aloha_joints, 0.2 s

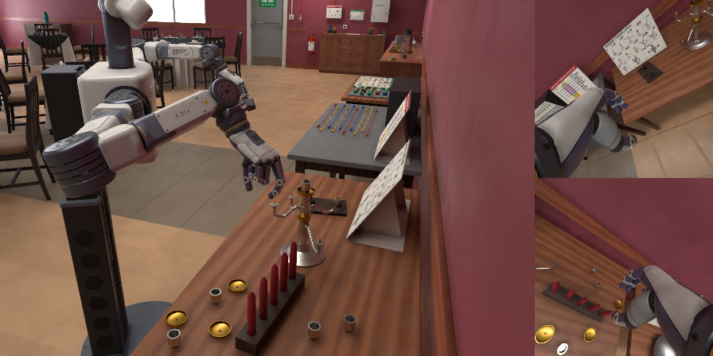R joints 91 99 -74 133 66 -94 69, 383 -462 373, -4 -3 -100, 77 -64 -1, 47, tips 15 16 125, 24 78 125, 6 78 125, -10 40 66, -21 40 60. L joints 39 105 -32 120 106 -54 -4, 430 400 373, 0 0 -100, -91 42 0, 55, tips 15 -12 125, 24 -82 125, 6 -82 126, -10 -40 66, -21 -39 59. Torso joints 721. Base. Camera 223 -1291 769, 19 90 -40, 98 -20 2
[0.673, 1.824, -0.562, 2.093, 1.850, -0.937, -0.077, 0.58, 0.015, -0.012, 0.125, 0.024, -0.082, 0.125, 0.006, -0.082, 0.126, -0.010, -0.040, 0.066, -0.021, -0.039, 0.059, 1.590, 1.731, -1.290, 2.323, 1.152, -1.634, 1.206, 0.49, 0.015, 0.016, 0.125, 0.024, 0.078, 0.125, 0.006, 0.078, 0.125, -0.010, 0.040, 0.066, -0.021, 0.040, 0.060, 0.721, 0.000, 0.000, 0.000]

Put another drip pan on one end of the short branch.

[0.676, 1.823, -0.562, 2.092, 1.850, -0.940, -0.077, 0.58, 0.015, -0.012, 0.125, 0.024, -0.082, 0.125, 0.006, -0.082, 0.126, -0.010, -0.040, 0.066, -0.022, -0.039, 0.059, 1.469, 1.693, -1.172, 2.318, 1.176, -1.631, 1.121, 0.49, 0.015, 0.016, 0.125, 0.024, 0.078, 0.125, 0.006, 0.078, 0.125, -0.010, 0.040, 0.066, -0.021, 0.040, 0.060, 0.720, 0.000, 0.000, 0.000]
